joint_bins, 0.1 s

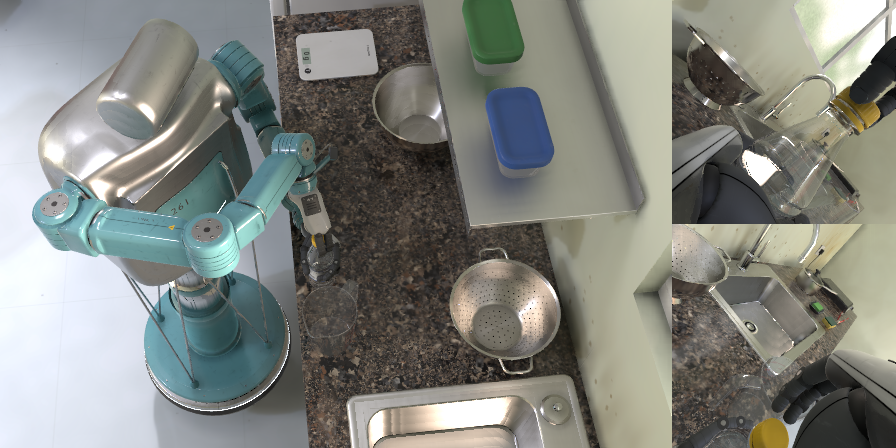R joints 100 -19 -96 86 -108 109 -45, 366 116 1128, 0 0 -100, 84 -54 0, 42, tips 15 18 124, 24 75 125, 6 75 125. L joints -19 23 -21 116 -46 4 149, 374 82 1023, 37 -93 1, -93 -37 4, 23, tips 17 -33 122, 21 -78 125, 5 -63 123. Torso joints 426. Camera 946 -515 2658, -32 38 -86, 77 63 -1

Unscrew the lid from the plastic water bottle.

128 128 128 128 128 128 128 92 128 129 128 128 128 128 128 127 128 128 128 128 128 128 128 128 20 128 128 128 128 128 128 128 128 128 128
